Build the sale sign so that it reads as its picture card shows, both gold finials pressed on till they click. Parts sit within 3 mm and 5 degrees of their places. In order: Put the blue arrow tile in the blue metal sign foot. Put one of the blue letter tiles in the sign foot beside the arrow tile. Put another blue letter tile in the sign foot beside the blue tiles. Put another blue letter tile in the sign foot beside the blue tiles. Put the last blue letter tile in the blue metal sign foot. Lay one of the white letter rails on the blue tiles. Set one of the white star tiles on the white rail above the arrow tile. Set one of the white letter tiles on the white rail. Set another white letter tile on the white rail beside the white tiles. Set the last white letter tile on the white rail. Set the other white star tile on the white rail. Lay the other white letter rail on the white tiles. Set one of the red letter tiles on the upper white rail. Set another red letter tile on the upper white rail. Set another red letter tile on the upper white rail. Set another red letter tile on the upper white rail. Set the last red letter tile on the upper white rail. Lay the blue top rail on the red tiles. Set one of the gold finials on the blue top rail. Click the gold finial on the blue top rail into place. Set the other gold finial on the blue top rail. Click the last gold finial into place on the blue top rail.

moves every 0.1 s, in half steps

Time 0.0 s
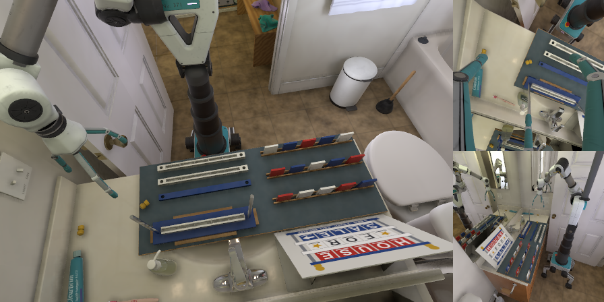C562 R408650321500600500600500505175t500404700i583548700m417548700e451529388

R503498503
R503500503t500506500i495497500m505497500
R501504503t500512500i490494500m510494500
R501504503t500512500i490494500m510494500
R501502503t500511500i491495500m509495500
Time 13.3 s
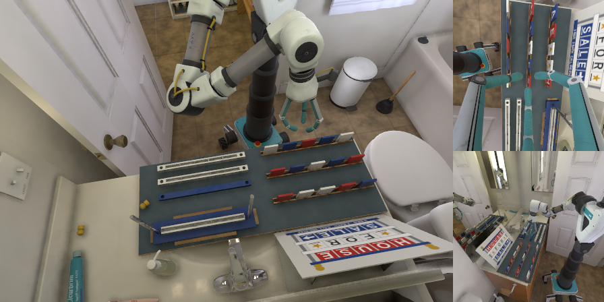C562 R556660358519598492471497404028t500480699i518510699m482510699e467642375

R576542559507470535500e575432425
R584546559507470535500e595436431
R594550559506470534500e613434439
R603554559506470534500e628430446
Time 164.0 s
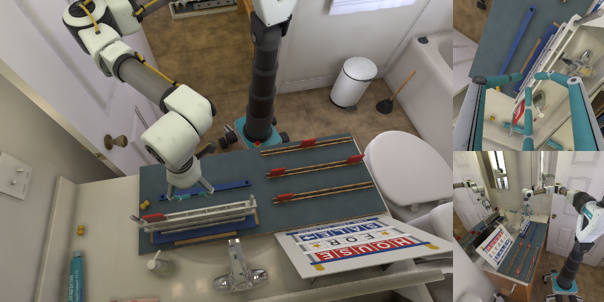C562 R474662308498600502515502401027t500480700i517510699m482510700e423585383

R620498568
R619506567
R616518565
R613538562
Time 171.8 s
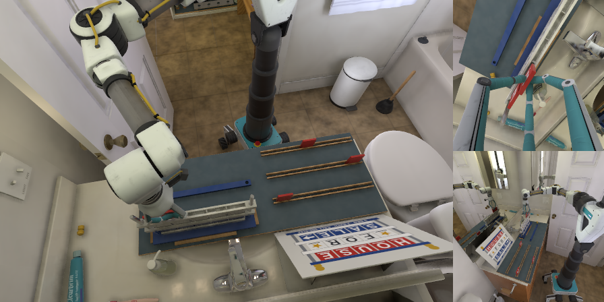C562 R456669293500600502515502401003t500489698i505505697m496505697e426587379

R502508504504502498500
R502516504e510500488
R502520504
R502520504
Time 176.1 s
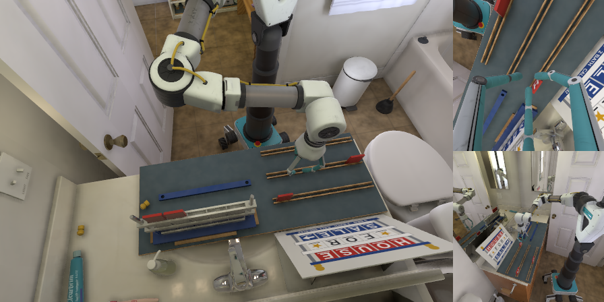C562 R558691336500600503515503401028t500479700i518510699m483510700e468602355

R623532544497500500500
R624532543
R624532543
R623532544498500499500e611528500
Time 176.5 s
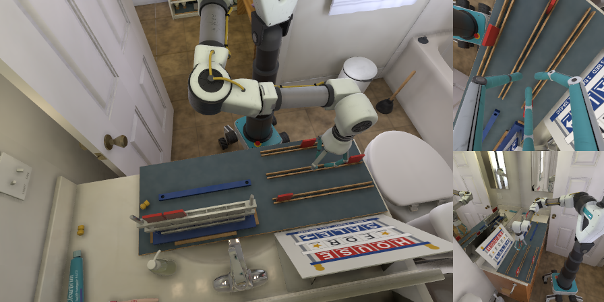C562 R580697343499600502515502401028t500479700i518510699m483510700e488608352

R623532544e610528507
R623534544e612528514
R624534543e617528521
R624532543497500497500e617524526
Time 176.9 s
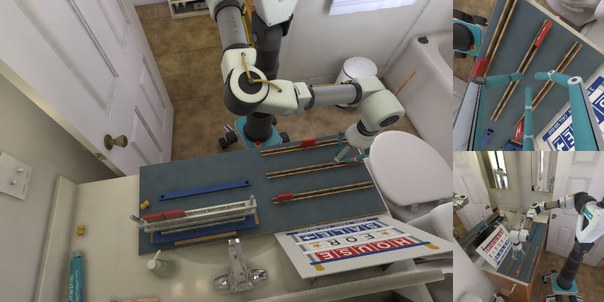C562 R601704350499600502515502401028t500479700i518510699m483510700e509613354

R624530543
R610528541
R588524533
R557516522
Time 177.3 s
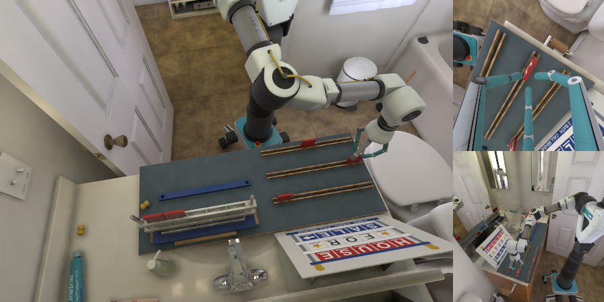C562 R620709356500600501515501401028t500479700i518510699m483510700e529617361

R529506512
hold
hold
hold
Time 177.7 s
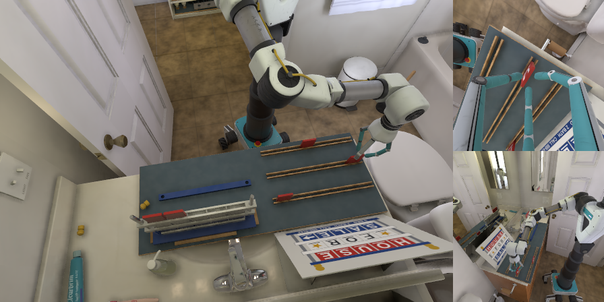C562 R622709357500600500515500401028t500479700i518510699m483510700e532617362

hold
hold
R499498502
R499500502
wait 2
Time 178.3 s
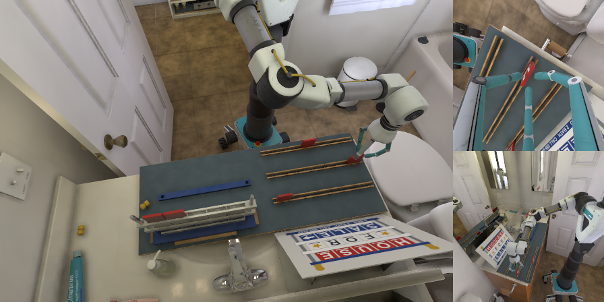C562 R622710357501600500515500401028t500479700i518510699m483510700e532618362

hold
R500514503499500502500
R502532501
R503546503
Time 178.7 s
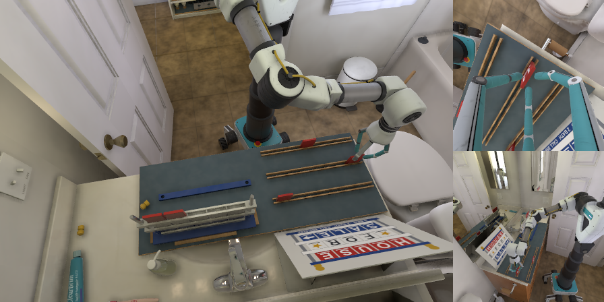C562 R622713357500600500515500401028t500479700i518510699m483510700e532619363

R503544503499500502500e514516515
R503528503
hold
hold
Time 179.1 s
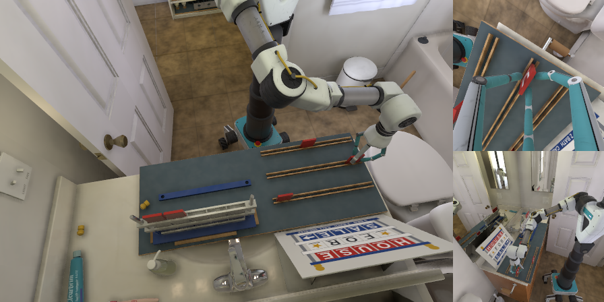C562 R622718357499600500515500401028t500479700i518510699m483510700e534621365

Rt500504500i498499500m502498500
Rt500506500i493496500m504497500
Rt500506500i496498500m504497500
R500498503t500506500i496498500m505498500
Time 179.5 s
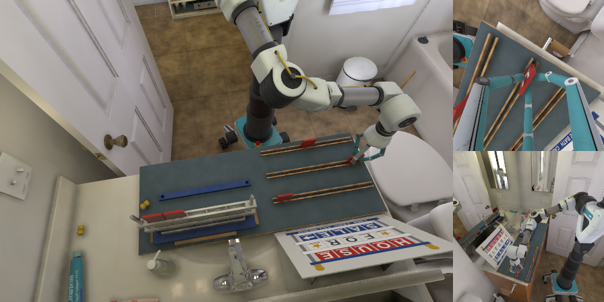C562 R622718357499600500515500401017t500486700i513508699m487507700e534621365

Rt500502499m502499499
Rt500511496i485491495m514492495
Rt500521491i473484487m526485487
Rt500530487i466479481m534479481
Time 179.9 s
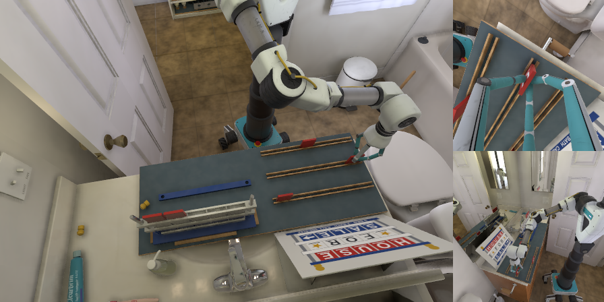C562 R622718357499600500515500401003t500490698i504505697m496505697e534621365

R500494503t500528488i476482486m525482486
R500474503t500524490i479483488m521483488
R497446500t500522491i482484489m519483489
R477420493t500521492i480485489m520485489
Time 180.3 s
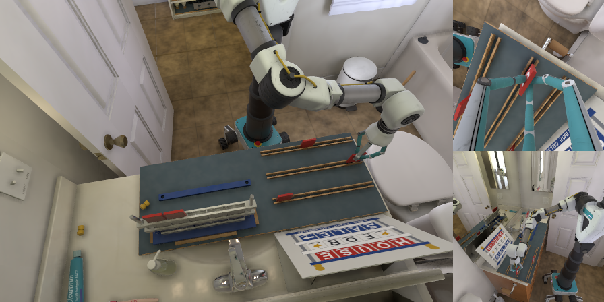C562 R622713357500600500515500401002t500490698i504505697m496505697e533619364

R451406487t500520492i480486490m520486490
R417418477i481486490m519486490e411456453
R393438469t500519492e393462456
R379458463502500501500t500519493i482487491m518487491e381472464
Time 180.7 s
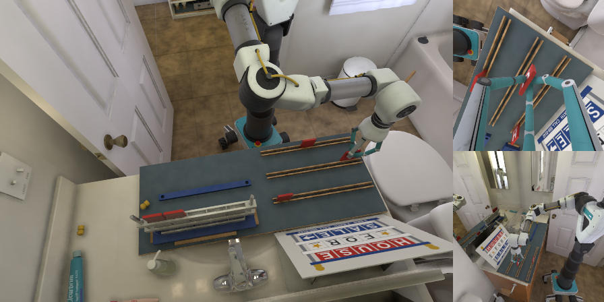C562 R607700352500600499515499401002t500490698i504505697m496505697e519612356

R375464462e379476473
R373466460i482486490e378474480
R375466462502500501500e380470487
R375468462t500518493i483487491m517487491
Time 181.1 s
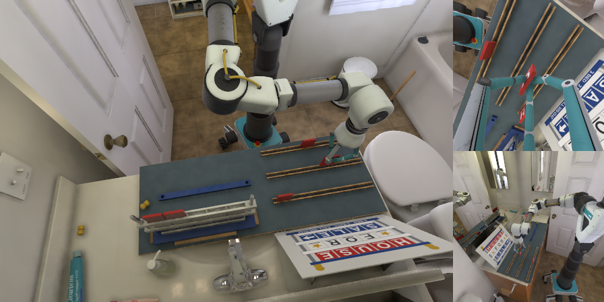C562 R584694344500600500515500401003t500490698i504505697m496505697e496608352

R375468462
R372468462
R374466463
R375466462502500501500e387466522
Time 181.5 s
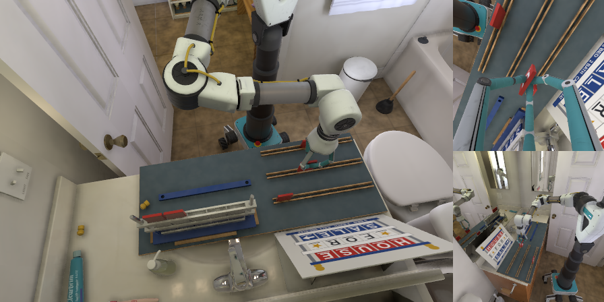C562 R561689337500600500515500401003t500490698i504505697m496505697e475603353

R375466462e393466527
R376466460e396466532
R375466462e399468538
R374464463
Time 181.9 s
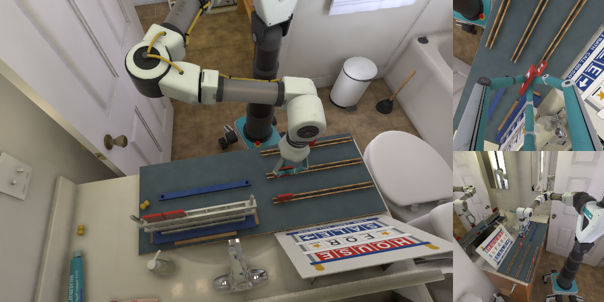C562 R539683329500600501515501401003t500490698i504505697m496505697e456597359

R375462465
R375456467
R377452474502500501500
R378446477
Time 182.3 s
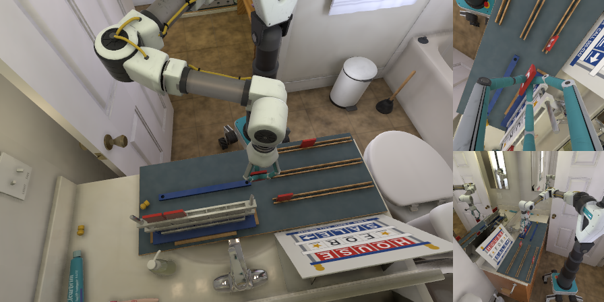C562 R517676324500600501515501401003t500490698i504505697m496505697e440592368

R379442478
R381448467
R384460454e455476540
R389478436
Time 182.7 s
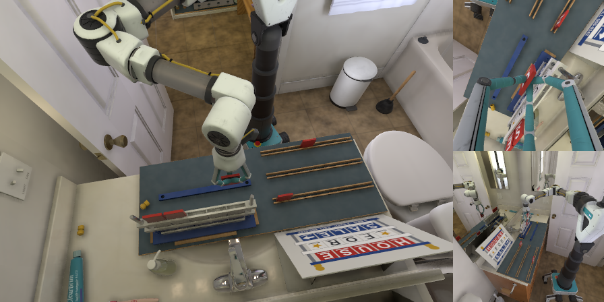C562 R495668317500600501515501401003t500490698i504505697m496505697e428588377

R393492422500500503500
R398504413
R405506414
R420506427
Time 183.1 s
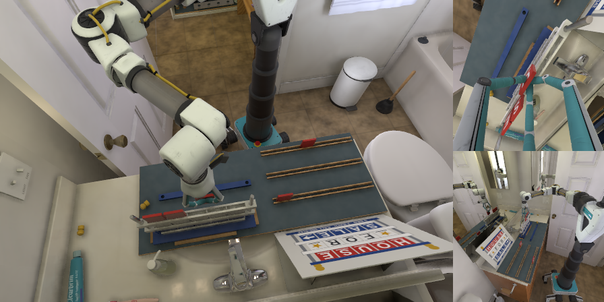C562 R477669301499600502515502401003t500490698i504505697m496505697e428587378

R439504445
R465502470499500502500
R486498488
hold
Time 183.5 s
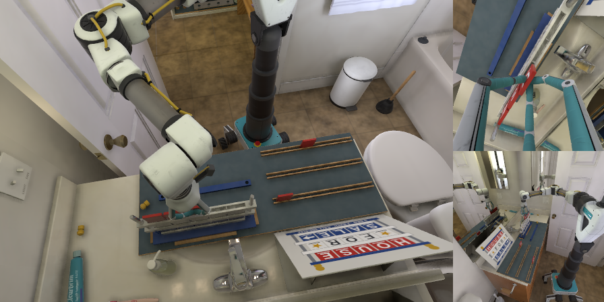C562 R471670295499600502515502401003t500490698i504505697m496505697e429588376

hold
R502496504
hold
hold
R502496504
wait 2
R503498505501500498500
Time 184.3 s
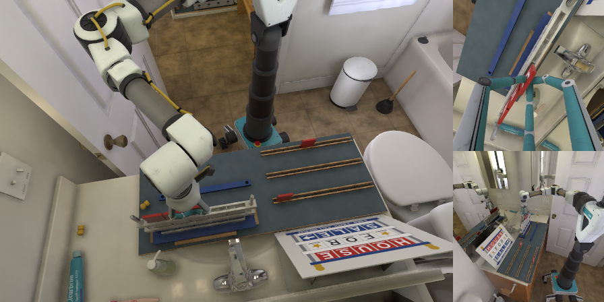C562 R471669295499600502515502401003t500490698i504505697m496505697e429587376

R503502505503502497500
R503508505
R502514504
R502520504
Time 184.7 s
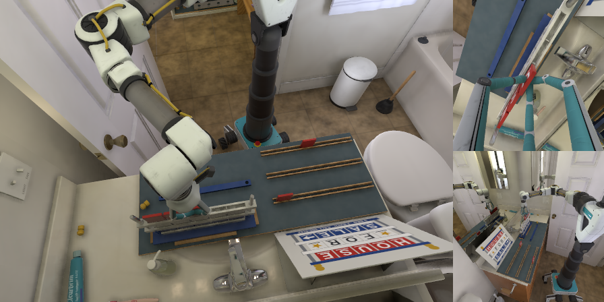C562 R471672296500600503514503401003t500490698i504505697m496505697e429588376

R502520504
R502514504
hold
hold
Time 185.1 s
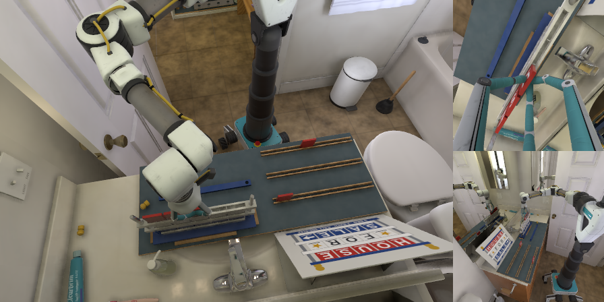C562 R471674296500600503514503401003t500490698i504505697m496505697e430589376

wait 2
Rt500512496i490491495m510491495
Rt500499500i503499500m497499500
Rt500491501i512504502m488504502
Rt500490501i514505502m486505502
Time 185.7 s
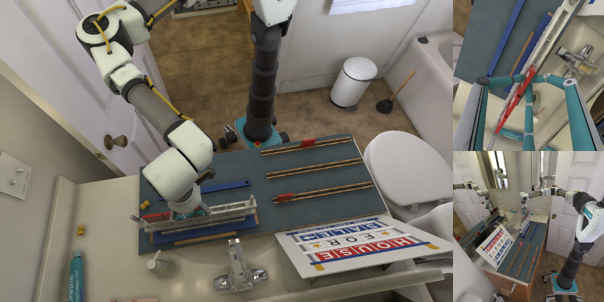C562 R471674296500600503515503401015t500484699i511507698m489507698e430589376

Rt500491501i512505502m488505502
Rt500497500i504502501m496502501
hold
R500494503t500501500
R502476501
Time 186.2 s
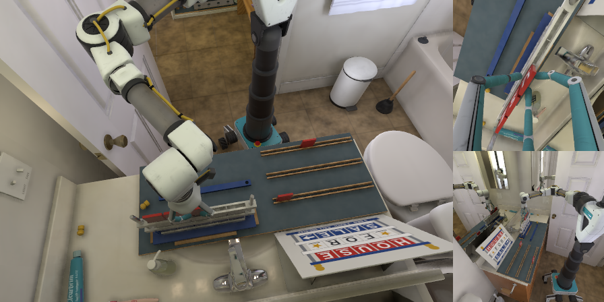C562 R471674296500600503515503401029t500479699i518510700m482510699e430589376

R504454501e501486498
R518432516e497480500
R535426535e491480508
R560444562e487490512
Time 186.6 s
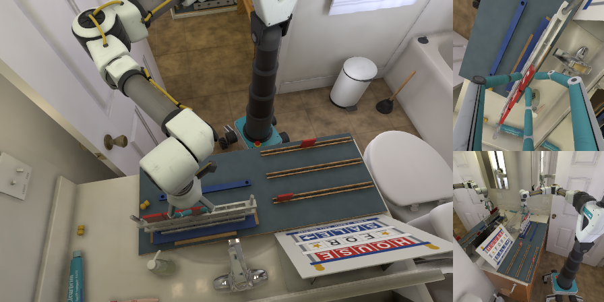C562 R474665298500600503515503401029t500479699i518510700m482510699e429586377

R582470583e487494512
R595490595e492500509
R601498597500500500500e497502503
R603510595e503504497
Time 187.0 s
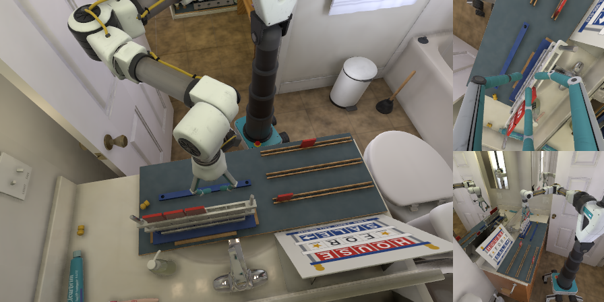C562 R487661310500600502514502401029t500479699i518510700m482510699e427585379

R604522591500500500500e513510488
R603534585e518512482
R603546580
R603554577
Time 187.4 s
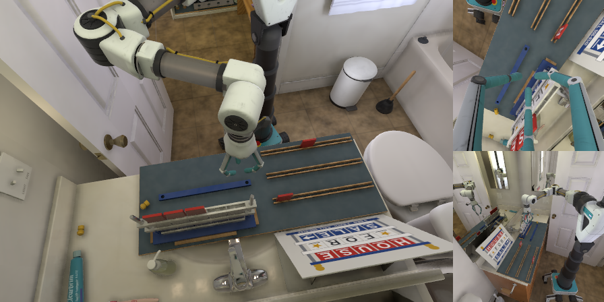C562 R507667327499600502514502401029t500479699i518510700m482510699e430587375

R602556574498498499500
R602558574
R602558574
R605558574e563534459
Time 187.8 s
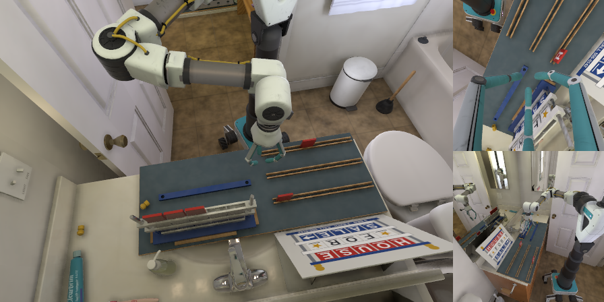C562 R525678340499600501515501401029t500479699i518510700m482510699e440593368

R602558574
R602556574
R602558574
R602558574498500499500
